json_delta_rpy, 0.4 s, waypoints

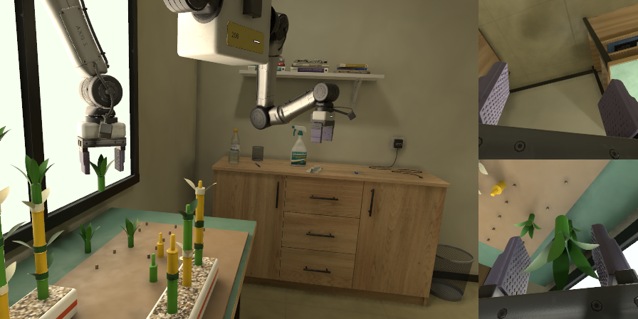R 57 -508 273, 0 0 -100, -27 -96 0, 64. L 273 263 309, 0 0 -100, 0 -100 0, 94. Base. Camera 758 -923 441, -58 79 -18, 80 60 4

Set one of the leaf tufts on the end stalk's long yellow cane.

{"right": {"position": {"x": 132.6, "y": 60.6, "z": 51.1}, "rotation": {"roll": 0.2, "pitch": 0.2, "yaw": -3.6}, "grip": 0.57}, "left": {"position": {"x": 0.2, "y": 0.1, "z": -0.1}}}
